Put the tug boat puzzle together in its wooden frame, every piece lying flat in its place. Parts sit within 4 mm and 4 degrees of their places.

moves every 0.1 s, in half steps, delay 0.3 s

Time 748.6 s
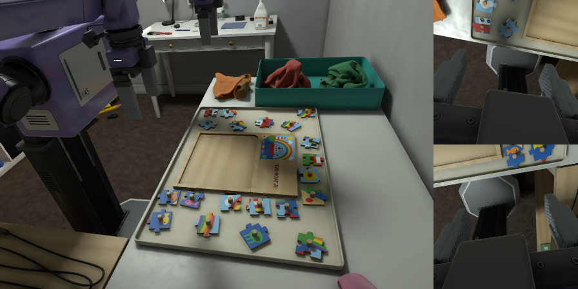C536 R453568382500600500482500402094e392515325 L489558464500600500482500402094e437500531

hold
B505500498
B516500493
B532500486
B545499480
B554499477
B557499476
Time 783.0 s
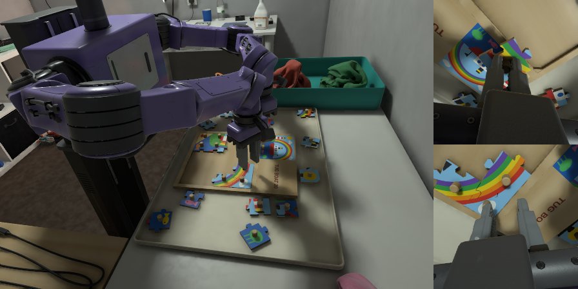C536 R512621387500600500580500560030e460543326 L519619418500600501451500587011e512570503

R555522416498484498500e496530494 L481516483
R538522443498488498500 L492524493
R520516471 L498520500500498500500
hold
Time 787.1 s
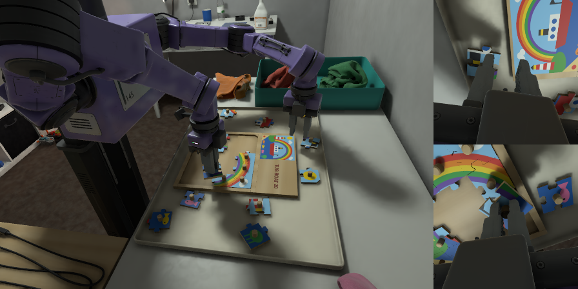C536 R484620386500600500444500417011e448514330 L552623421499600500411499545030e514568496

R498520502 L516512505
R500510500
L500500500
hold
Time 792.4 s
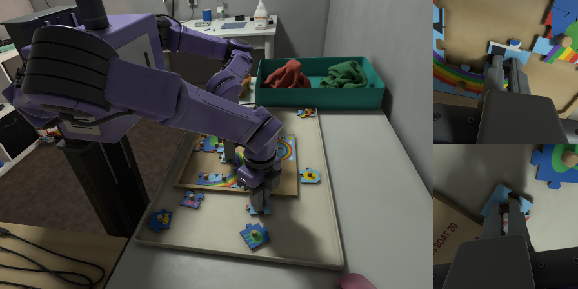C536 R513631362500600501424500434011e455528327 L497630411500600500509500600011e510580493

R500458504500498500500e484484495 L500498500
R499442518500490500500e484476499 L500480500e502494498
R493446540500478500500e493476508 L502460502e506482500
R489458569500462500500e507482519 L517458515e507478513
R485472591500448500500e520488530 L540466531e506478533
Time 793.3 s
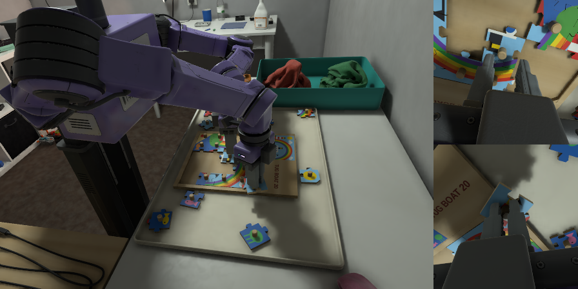C536 R511619375500600500444500417011e455523331 L502623414501600500509500600030e511576499

R480500625500430500500e548516560 L621492593e482494573
R482502625502430500500e547520564 L621494593e481494563
R482506625502432500500e547524570 L621500593e482496553
R483508623502432500500e543528573 L621504593e483498541
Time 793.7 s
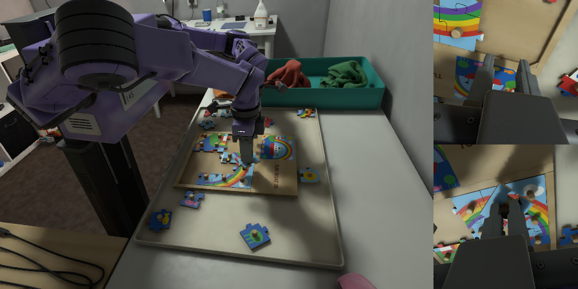C536 R508618398500600499485499401011e463524341 L521621429500600500509500600030e508575513

R483510615500436500500e539532573 L623508594e488500529
R484510603500442500500 L621510591e493502515
R488508579502456500500 L614514585e496504506
R492510554502470500500 L601516576e500504498
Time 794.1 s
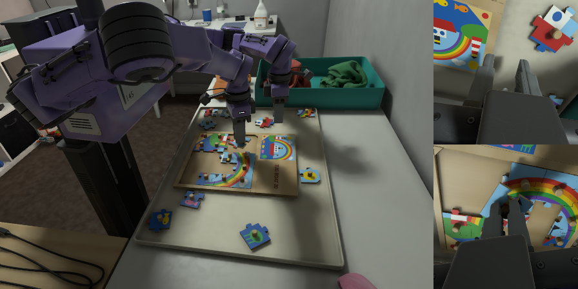C536 R505619418499600500523500403011e470527351 L541621444500600500509500600030e506575520

R496516526502484500500 L578522558e500506494
R497524508 L553522538e503508490
R498520500 L527516520502498498500
hold
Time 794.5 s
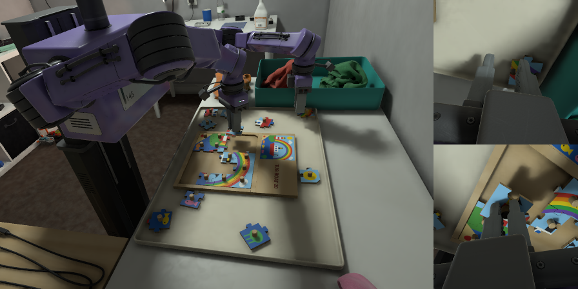C536 R502621435499600500553500415011e475533363 L563623463500600499509501600030e505576522

hold
hold
hold
L500500498
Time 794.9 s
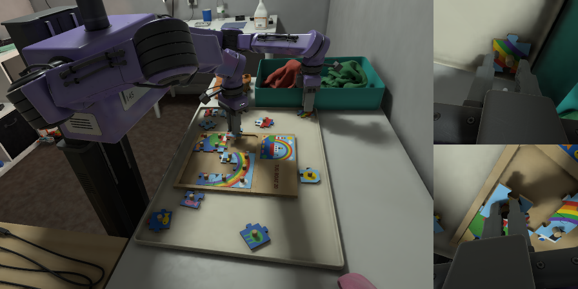C536 R502624435499600500554500416011e475535363 L569626467500600500509500600030e505576521

hold
hold
L500498498
hold
L500500498
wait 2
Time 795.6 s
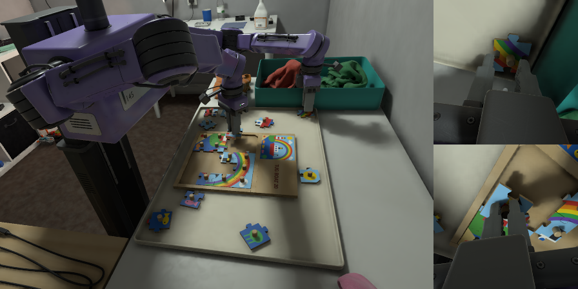C536 R502624435499600500554500416011e475535363 L569626466500600500508500600030e505576521

R500510500 L502512506
R500522500 L503524514
R500526500 L503528514
R500522500 L501524508500500500495
R500516500 L500516500
R498514500 L500508500500500500477
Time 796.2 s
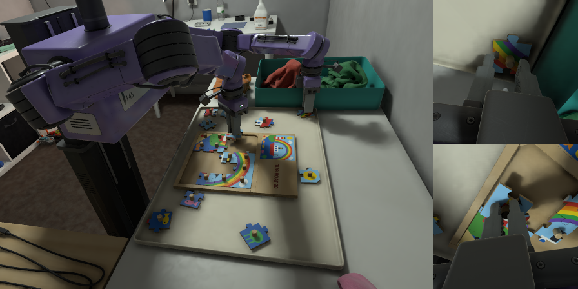C536 R502627435499600500554501416011e476536364 L569629467500600500509500600030e505577522

R500510500 L500502500
R500508500 L500502500
hold
hold
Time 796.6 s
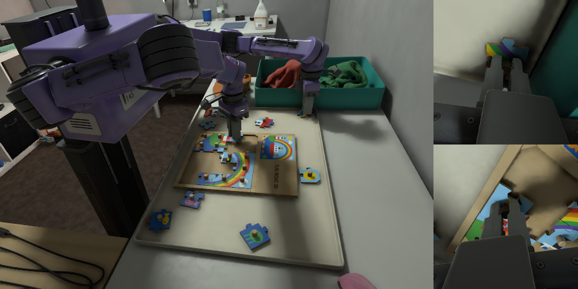C536 R502630435499600500554501416011e476537364 L569631468500600500508500600011e504578521

R500502500500500500519 L500480500
R500496500 L496458498e502488504
R500480500 L483442489500490500500e501482508
R500462498 L462444477500478500500
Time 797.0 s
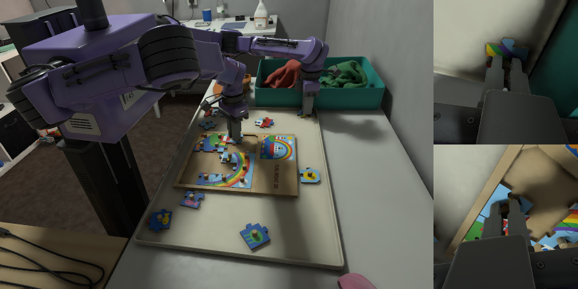C536 R502630435499600500554500416012e476538365 L569631468500600500508500600011e504577522

R511460487 L435456459500462500500
R524468472500502500500e494494475 L412470443500452500500
R546478453e493502463 L395482432500442502500
R559486436500504500500e493508459 L385488427500434502500
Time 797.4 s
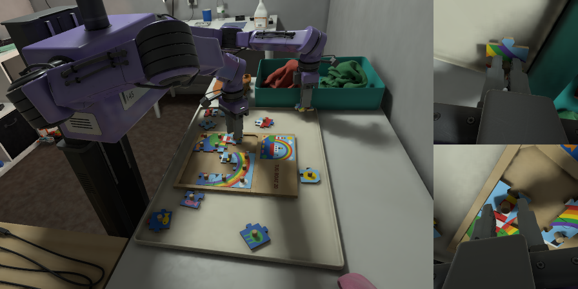C536 R502625435499600500554500416030e475535364 L563621464501600500496500600011e504574524

R572490425500504500500e493510459 L379492425500432502500
R576492418500506500500e493514459 L377496424500430502500
R579494416500506500500e495518465 L378500422498432502500
R581496414e496520472 L378504422498430502500
